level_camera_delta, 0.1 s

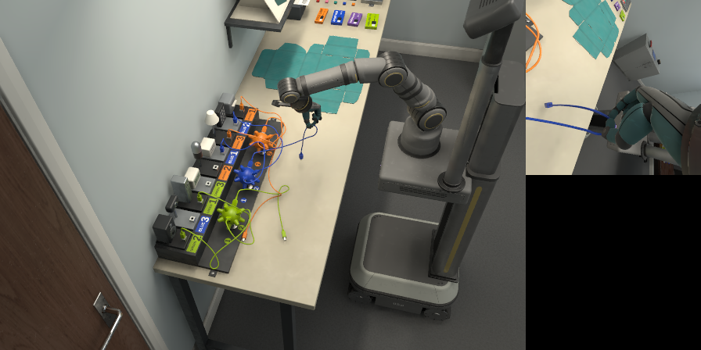R 90 1269 1264, 13 95 -28, 65 13 75, 0, tips 15 29 90, 16 41 92, 5 38 53. Base. Camera 1491, -5 77 64, 100 7 0

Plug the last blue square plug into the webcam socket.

R500500500500500500501t501505498i501495496m500500500
